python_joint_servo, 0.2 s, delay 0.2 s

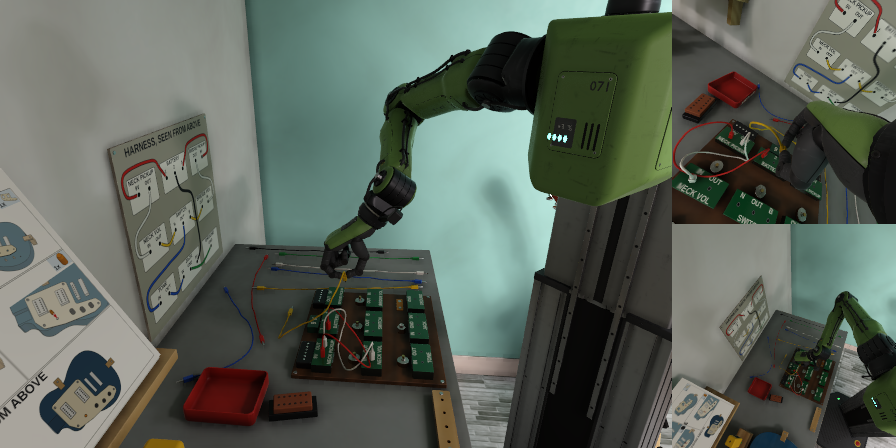R joints -51 71 138 -66 103, 286 -347 954, 4 7 -100, 80 -60 -1, 0, tips 16 35 106, 19 55 109, 7 45 63, -10 43 55. Torso joints 824. Base. Camera 726 322 1412, -49 -78 -38, -84 54 -2
arm.servo_j([-0.888, 1.238, 2.407, -1.160, 1.798])
arm.gripper.move(0.000)
arm.move_thumb(0.016, 0.035, 0.106)
arm.move_index(0.019, 0.055, 0.109)
arm.move_middle(0.007, 0.045, 0.063)
arm.move_ring(-0.010, 0.043, 0.055)
torso.move(0.824)
base.move(0.000, 0.000, 0.000)

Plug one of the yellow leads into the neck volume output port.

arm.servo_j([-0.975, 1.185, 2.387, -0.929, 1.949])
arm.move_thumb(0.018, 0.044, 0.101)
arm.move_index(0.021, 0.045, 0.102)
arm.move_middle(0.007, 0.045, 0.062)
